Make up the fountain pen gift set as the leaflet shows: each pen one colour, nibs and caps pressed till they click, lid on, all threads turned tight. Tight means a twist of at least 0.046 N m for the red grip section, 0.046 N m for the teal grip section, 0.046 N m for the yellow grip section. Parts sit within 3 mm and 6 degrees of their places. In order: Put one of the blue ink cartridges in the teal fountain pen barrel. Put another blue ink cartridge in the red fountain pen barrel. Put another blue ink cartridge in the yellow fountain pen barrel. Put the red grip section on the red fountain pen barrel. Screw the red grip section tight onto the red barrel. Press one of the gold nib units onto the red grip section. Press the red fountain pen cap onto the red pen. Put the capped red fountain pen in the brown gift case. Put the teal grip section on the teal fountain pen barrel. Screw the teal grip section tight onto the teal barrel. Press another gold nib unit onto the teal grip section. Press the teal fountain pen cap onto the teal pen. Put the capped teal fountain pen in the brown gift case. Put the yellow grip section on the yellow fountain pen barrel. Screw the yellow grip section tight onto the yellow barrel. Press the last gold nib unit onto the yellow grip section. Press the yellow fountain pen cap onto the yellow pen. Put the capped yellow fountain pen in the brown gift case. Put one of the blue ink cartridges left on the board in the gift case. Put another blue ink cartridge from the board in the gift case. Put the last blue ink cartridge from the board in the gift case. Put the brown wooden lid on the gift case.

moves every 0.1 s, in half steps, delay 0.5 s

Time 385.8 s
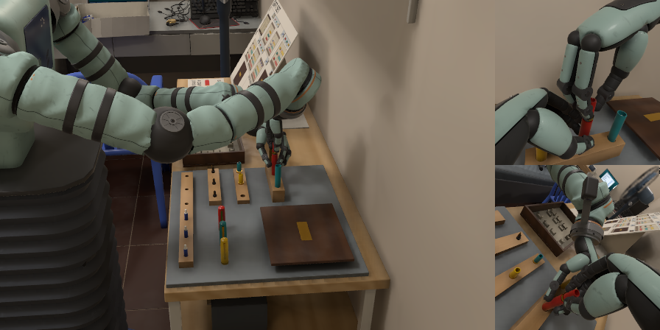C530 R512643518500600498499502600002t512534604i520549605m505546604e461607443 L512654519507557418400500491008t512472604i520452605m506450605e418640583

R497496500500604497500
R498496501499604498500
R498496501499604498500
R498496501499604498500
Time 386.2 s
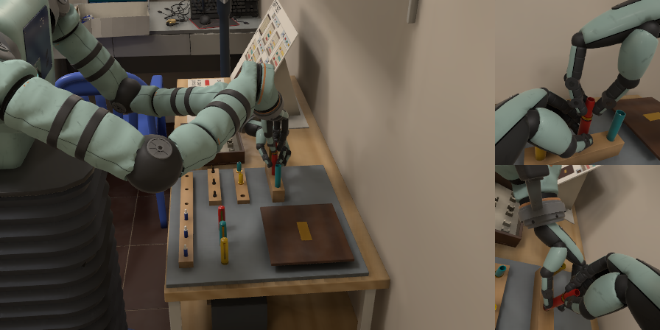C530 R511643518499600499570501571001t512534604i520549605m505546604e459611439 L512654519507557418400500491006t513470604i520452605m505450605e418640583

R498494501497602497500
R497496500496574498500t503508497i498494498m500497499
R494496500496534498500
R497496497t503507498i498495498m500498500
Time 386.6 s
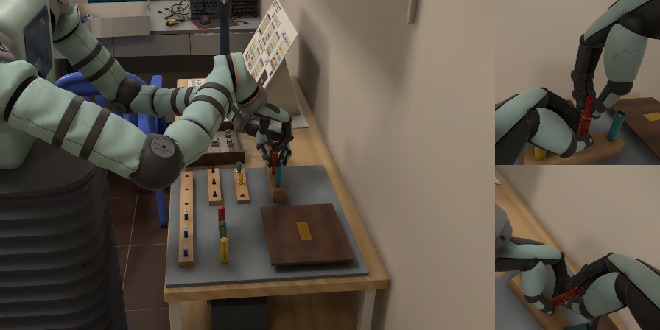C530 R511643518499600501600501500001t512534604i521549605m505545604e457615453 L512654519507558419400500491006t513470604i520452605m506450605e418640583

Rt502506498i499496498m500499500
Ri499495498 L499496498
hold
hold
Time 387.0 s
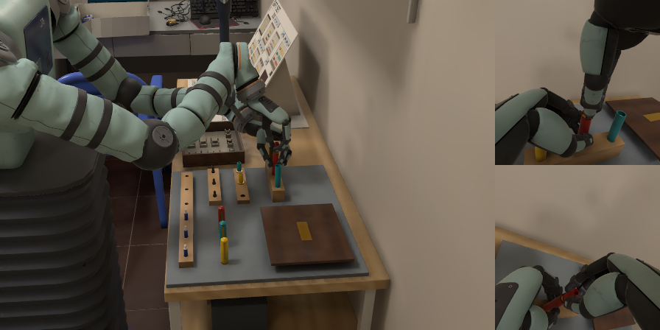C530 R512643518499600501581501441001t512533604i520548605m505545604e453616470 L512654519507557418400500491006t513470604i520452605m506450605e418640583

hold
hold
hold
hold
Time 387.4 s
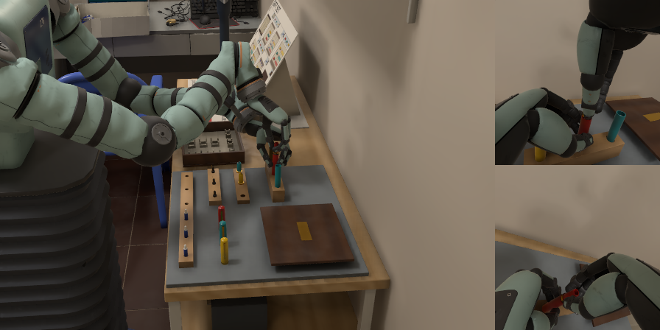C530 R512643518500600500580500440001t513533604i520549605m506545604e453616471 L512654519507557419400500491006t513470604i520452605m506450605e419640583

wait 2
R497496500500494500500t501504499i499497499 Lt500495498i499503499m500504499
R497496500500482500500t500501500i500499500m500499500 Lt500499500i500501500m500501500
R497496497500448500500t500499500i500501500m500501500 Lt500501500i500499500m500499500
R497496497500414500500t500499500i500502500m500502500 Lt500501500i500498500m500498500
R498498494501400502500t500498500i500502500m500503500 Lt500502500i500498500m500498500
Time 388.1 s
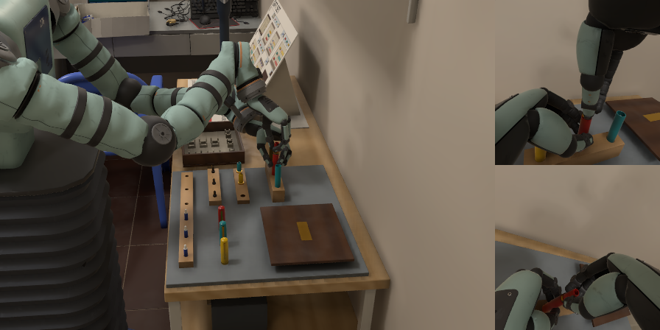C530 R512643518500600500580500440001t513533604i520549605m506545604e453616471 L512654519507557418400500491006t513470604i520452605m506450605e419640583

R498498494501398502500t500497500i500502500m500504501 Lt500502500i500497500m500497500
R497496497501396502500t500496500i500504500m500505501 Lt500503500
R497496500501396502500t500496500i500503500m500505500 Lt500502500i500497500
R497496500501396502500t500497500i500501500m500505500 Lt500502500
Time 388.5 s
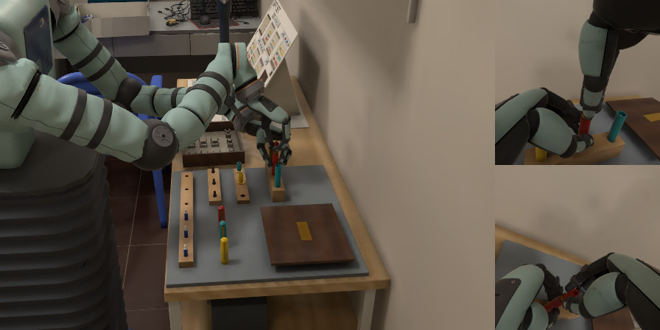C530 R512643518500600500594500465003t513532604i521550605m505545604e456616459 L512654519507557418400500491009t513472604i520451605m506449605e419640583

R500496497501396502500t500497500 Li500498500m500499500
R502496499503396503500i499499500
R502494499503398503500
R500494500503398500500 Lt500501500
